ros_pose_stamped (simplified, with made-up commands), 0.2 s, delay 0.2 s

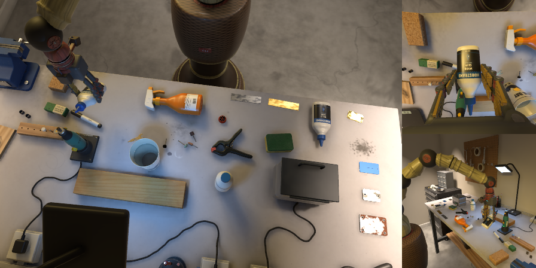R 619 -348 163, 6 1 -100, -2 100 1, 63. Camera 1000 92 988, -33 -5 -94, -14 99 0
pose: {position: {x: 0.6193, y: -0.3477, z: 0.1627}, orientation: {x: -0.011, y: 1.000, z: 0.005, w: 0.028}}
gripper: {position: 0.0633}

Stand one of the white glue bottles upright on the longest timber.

pose: {position: {x: 0.7084, y: -0.2935, z: 0.1849}, orientation: {x: -0.035, y: 0.982, z: 0.020, w: 0.183}}
gripper: {position: 0.0569}
